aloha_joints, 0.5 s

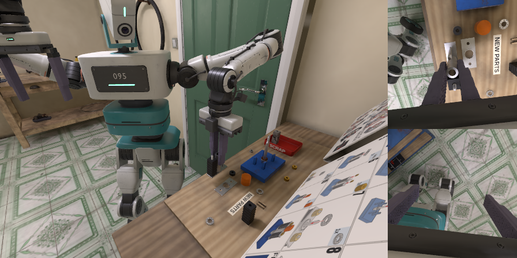R joints 132 44 -87 114 -48 105 -103, 304 -166 1158, 0 0 -100, 0 -100 0, 128. L joints -10 110 9 130 104 -77 -4, 316 352 945, -1 1 -100, 71 70 0, 20. Torso joints 343. Camera 784 307 1309, -88 -6 -48, -5 100 -2
[-0.170, 1.915, 0.150, 2.276, 1.816, -1.341, -0.063, 0.16, 2.303, 0.766, -1.520, 1.996, -0.837, 1.830, -1.795, 1.00, 0.343]

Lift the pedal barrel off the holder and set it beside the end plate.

[-0.358, 1.958, 0.181, 2.285, 1.730, -1.189, -0.014, 0.28, 2.303, 0.767, -1.520, 1.993, -0.836, 1.831, -1.796, 1.00, 0.342]
